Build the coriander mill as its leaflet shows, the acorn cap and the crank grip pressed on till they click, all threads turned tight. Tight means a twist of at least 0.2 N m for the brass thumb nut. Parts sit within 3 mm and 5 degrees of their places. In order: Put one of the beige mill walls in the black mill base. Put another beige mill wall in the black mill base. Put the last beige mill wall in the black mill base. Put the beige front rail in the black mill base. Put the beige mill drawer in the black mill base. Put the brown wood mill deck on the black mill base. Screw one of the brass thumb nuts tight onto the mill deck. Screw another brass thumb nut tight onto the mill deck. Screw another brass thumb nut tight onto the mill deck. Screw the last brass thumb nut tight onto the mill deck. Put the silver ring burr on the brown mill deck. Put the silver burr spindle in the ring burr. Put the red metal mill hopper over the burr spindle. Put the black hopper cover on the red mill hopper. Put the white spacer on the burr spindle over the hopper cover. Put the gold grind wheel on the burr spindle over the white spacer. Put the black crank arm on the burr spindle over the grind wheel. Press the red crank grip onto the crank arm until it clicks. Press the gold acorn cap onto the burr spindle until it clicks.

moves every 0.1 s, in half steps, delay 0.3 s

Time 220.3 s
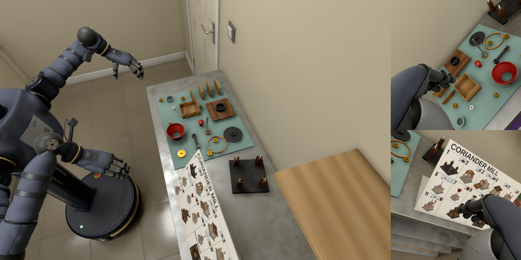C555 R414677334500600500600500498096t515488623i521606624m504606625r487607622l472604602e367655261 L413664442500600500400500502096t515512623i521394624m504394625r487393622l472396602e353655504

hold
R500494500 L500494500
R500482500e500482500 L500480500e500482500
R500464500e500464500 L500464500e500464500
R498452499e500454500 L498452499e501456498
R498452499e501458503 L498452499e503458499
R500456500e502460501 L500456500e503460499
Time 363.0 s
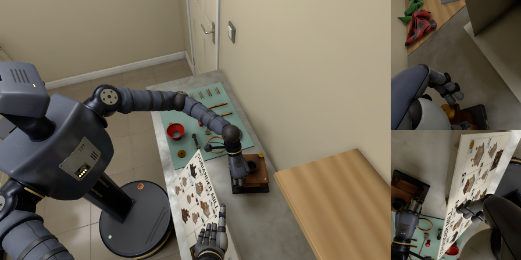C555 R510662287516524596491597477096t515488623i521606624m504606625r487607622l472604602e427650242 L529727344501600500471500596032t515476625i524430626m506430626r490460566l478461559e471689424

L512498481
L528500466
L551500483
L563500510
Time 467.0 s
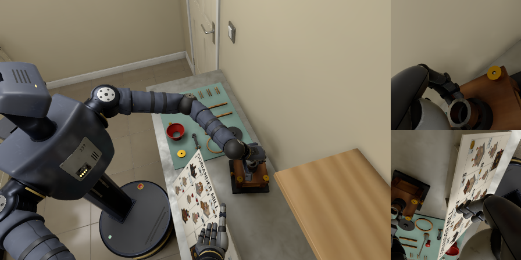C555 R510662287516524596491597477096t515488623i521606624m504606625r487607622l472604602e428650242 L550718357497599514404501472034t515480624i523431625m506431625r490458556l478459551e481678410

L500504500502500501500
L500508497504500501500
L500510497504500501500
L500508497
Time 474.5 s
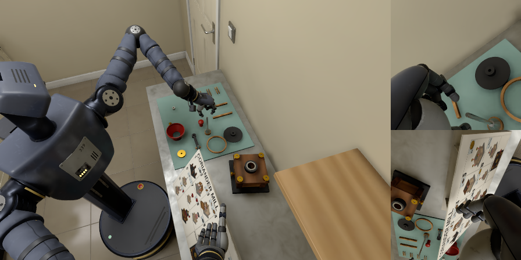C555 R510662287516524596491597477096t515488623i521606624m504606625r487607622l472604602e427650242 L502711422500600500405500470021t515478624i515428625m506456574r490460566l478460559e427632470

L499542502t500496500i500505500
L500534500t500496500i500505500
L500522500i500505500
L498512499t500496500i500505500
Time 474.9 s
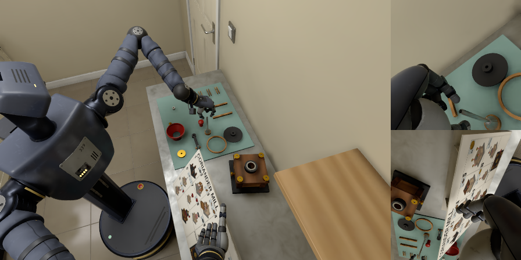C555 R510662287516524596491597477096t515488623i521606624m504606625r487607622l472604602e427650242 L502717422500600500404500471015t515474624i515432625m506456574r490460566l478460559e429634470

Lt500497500i500505500
Lt500496500i500505500
Lt500496500i501505500
Lt500496500i501505500
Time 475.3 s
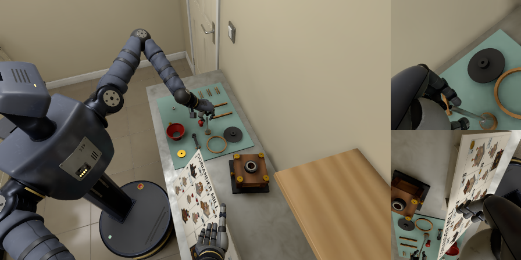C555 R510662287516524596491597477096t515488623i521606624m504606625r487607622l472604602e427650242 L502722422500600500404500471008t515470624i516437626m506456574r490460566l478460559e431636470

Lt500496500i501505500
Lt499496500i500506500
Lt500499500i500502499
Lt501495498i501506497m500500498r500500499l501500499
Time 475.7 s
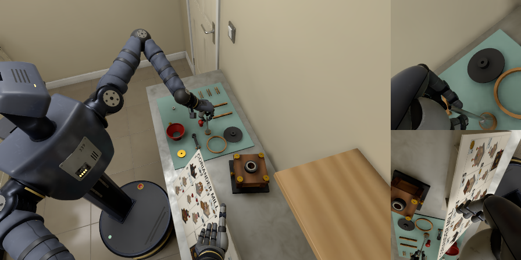C555 R510662287516524596491597477096t515488623i521606624m504606625r487607622l472604602e427650242 L502722422500600500404500471001t515465624i516443626m506456574r490460566l478460559e431637470

Lt501493497i501508496m500500497r500500497l501500497
Lt501491497i501508497
Lm500500497r500500497
Lm500500497r500500497l500500498
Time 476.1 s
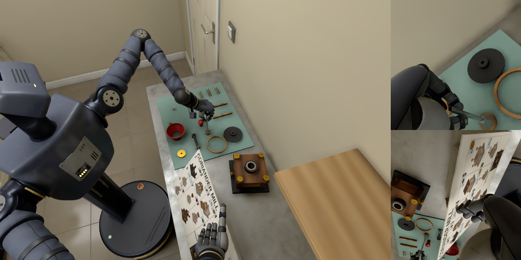C555 R510662287516524596491597477096t515488623i521606624m504606625r487607622l472604602e427650242 L502722422500600500404500471000t515465625i516445626m506456574r490460566l479460559e431636470

Lt500493498i501508498m500500497l500500498
Lm500500497r500500497l500500498
Lm500500497l500499498
hold
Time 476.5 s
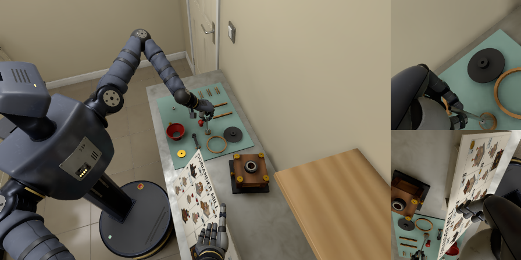C555 R510662287516524596491597477096t515488623i521606624m504606625r487607622l472604602e427650242 L502722422500600500404500471000t515464624i516445625m506456570r490460562l479460556e431637470

L500498500t501492498m500500497r499499498l500499498
L500488500
L500478500
L500466497r500498499
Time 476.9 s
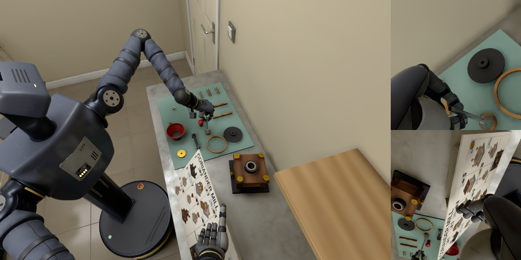C555 R510662287516524596491597477096t515488623i521606624m504606625r487607622l472604602e427650242 L502722422500600500404500471000t515464624i516446626m506456567r490460559l479460554e431637470

L505456491
L519450472501504498500
L533448450501506496500
L548450431502508494500
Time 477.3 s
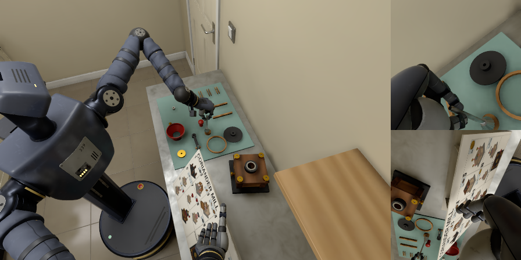C555 R510662287516524596491597477096t515488623i521606624m504606625r487607622l472604602e427650242 L502718422500600500404500471000t515464624i516446626m506456565r490459558l478459552e430635470

L555454419503510492500
L559458414502510491500
L559460414502510491500
L559462414502510491500
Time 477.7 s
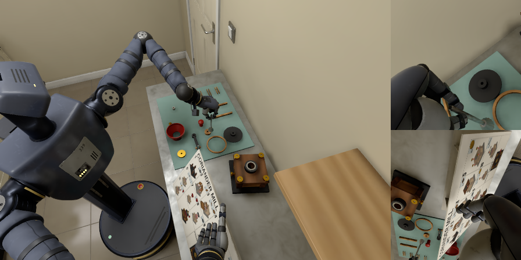C555 R510662287516524596491597477096t515488623i521606624m504606625r487607622l472604602e427650242 L509707412503600501403503475000t515464624i516446626m506456565r490457557l478459552e435641469

L558466411502510491500
L560470410503510490500e577552423
L560474410501510488500
L561476411500512490500
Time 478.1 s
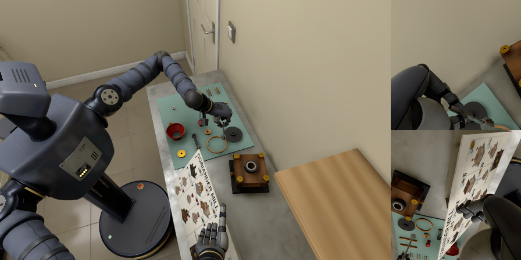C555 R510662287516524596491597477096t515488623i521606624m504606625r487607622l472604602e427650242 L522698393509600502402509482000t515464624i516446626m506456565r490457557l478459552e453661459

L560482412500512490500
L551490423500510490500
L542500436500508493500
L530510455499506494500
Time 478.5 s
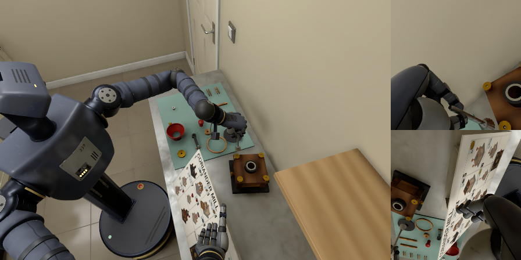C555 R510662287516524596491597477096t515488623i521606624m504606625r487607622l472604602e427650242 L536692374516599502402516491000t515464624i516446626m506456565r490457557l478459552e469671441

L519518472
L510522487500502497500
L502518497
L498512499
